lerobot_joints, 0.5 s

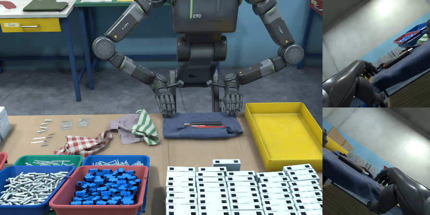R joints 34 49 -111 109 -72 -84 127, 341 -166 0, 75 15 -64, 64 6 77, 60, tips 15 9 124, 21 85 125, 4 85 125, -13 85 122, -28 87 110. L joints 17 37 -88 106 -76 -74 113, 344 80 -2, 76 -15 -64, -64 6 -77, 58, tips 15 -11 125, 21 -83 125, 4 -85 125, -13 -85 122, -28 -87 110. Torso joints 298. Base. Camera 1562 -225 808, -85 1 -53, 2 100 -1
{"right_j1.pos": 34.5, "right_j2.pos": 48.7, "right_j3.pos": -111.2, "right_j4.pos": 109.1, "right_j5.pos": -71.8, "right_j6.pos": -83.7, "right_j7.pos": 126.5, "right_grip.pos": 63, "right_thumb_x.pos": 14.7, "right_thumb_y.pos": 9.2, "right_thumb_z.pos": 124.1, "right_index_x.pos": 21.1, "right_index_y.pos": 84.8, "right_index_z.pos": 125.2, "right_middle_x.pos": 4.2, "right_middle_y.pos": 84.5, "right_middle_z.pos": 125.1, "right_ring_x.pos": -12.7, "right_ring_y.pos": 84.9, "right_ring_z.pos": 121.5, "right_little_x.pos": -27.5, "right_little_y.pos": 86.7, "right_little_z.pos": 109.5, "left_j1.pos": 16.9, "left_j2.pos": 37.0, "left_j3.pos": -88.3, "left_j4.pos": 105.9, "left_j5.pos": -76.2, "left_j6.pos": -73.9, "left_j7.pos": 113.1, "left_grip.pos": 60, "left_thumb_x.pos": 15.1, "left_thumb_y.pos": -11.0, "left_thumb_z.pos": 124.7, "left_index_x.pos": 21.3, "left_index_y.pos": -83.4, "left_index_z.pos": 125.4, "left_middle_x.pos": 4.0, "left_middle_y.pos": -84.6, "left_middle_z.pos": 125.3, "left_ring_x.pos": -12.9, "left_ring_y.pos": -85.2, "left_ring_z.pos": 121.7, "left_little_x.pos": -27.7, "left_little_y.pos": -86.7, "left_little_z.pos": 109.7, "t1.pos": 297.5, "forward.pos": 0.0, "left.pos": 0.0, "turn_left.pos": 0.0}

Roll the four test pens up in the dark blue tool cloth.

{"right_j1.pos": 34.2, "right_j2.pos": 50.1, "right_j3.pos": -111.1, "right_j4.pos": 112.4, "right_j5.pos": -72.3, "right_j6.pos": -84.3, "right_j7.pos": 124.6, "right_grip.pos": 47, "right_thumb_x.pos": 15.1, "right_thumb_y.pos": 21.6, "right_thumb_z.pos": 124.1, "right_index_x.pos": 21.1, "right_index_y.pos": 76.9, "right_index_z.pos": 125.2, "right_middle_x.pos": 4.2, "right_middle_y.pos": 79.6, "right_middle_z.pos": 125.1, "right_ring_x.pos": -12.7, "right_ring_y.pos": 76.3, "right_ring_z.pos": 121.5, "right_little_x.pos": -27.5, "right_little_y.pos": 78.2, "right_little_z.pos": 109.6, "left_j1.pos": 16.3, "left_j2.pos": 38.3, "left_j3.pos": -88.2, "left_j4.pos": 109.5, "left_j5.pos": -76.2, "left_j6.pos": -74.6, "left_j7.pos": 110.7, "left_grip.pos": 48, "left_thumb_x.pos": 15.0, "left_thumb_y.pos": -19.9, "left_thumb_z.pos": 124.5, "left_index_x.pos": 21.3, "left_index_y.pos": -76.3, "left_index_z.pos": 125.4, "left_middle_x.pos": 4.0, "left_middle_y.pos": -79.6, "left_middle_z.pos": 125.4, "left_ring_x.pos": -12.9, "left_ring_y.pos": -74.7, "left_ring_z.pos": 121.7, "left_little_x.pos": -27.6, "left_little_y.pos": -77.3, "left_little_z.pos": 109.1, "t1.pos": 297.5, "forward.pos": 0.0, "left.pos": 0.0, "turn_left.pos": 0.0}
